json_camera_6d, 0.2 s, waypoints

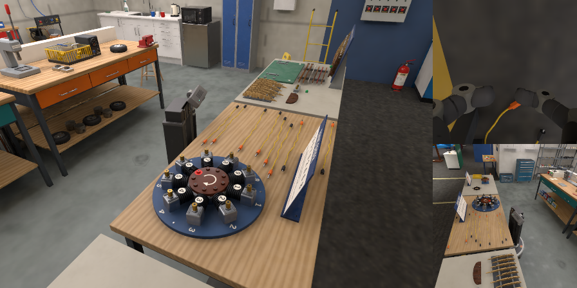R 590 516 1987, 0 83 55, -85 -29 44, 24, tips 0 -25 157, 30 123 158, 0 22 160, -30 125 157. Base. Camera 1644, 0 -83 -56
{"arm": {"position": [0.590, 0.516, 1.987], "rotation": [-0.522, 0.475, -0.709, -0.853, -0.286, 0.437], "gripper": 0.024, "thumb": [0.000, -0.025, 0.157], "index": [0.030, 0.123, 0.158], "middle": [0.000, 0.022, 0.160], "ring": [-0.030, 0.125, 0.157]}, "base": [0.000, 0.000, 0.000]}

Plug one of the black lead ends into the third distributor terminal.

{"arm": {"position": [0.581, 0.508, 1.999], "rotation": [-0.526, 0.472, -0.708, -0.851, -0.291, 0.438], "gripper": 0.024, "thumb": [0.000, -0.024, 0.157], "index": [0.030, 0.125, 0.157], "middle": [0.000, 0.022, 0.160], "ring": [-0.030, 0.125, 0.157]}, "base": [0.000, 0.000, 0.000]}
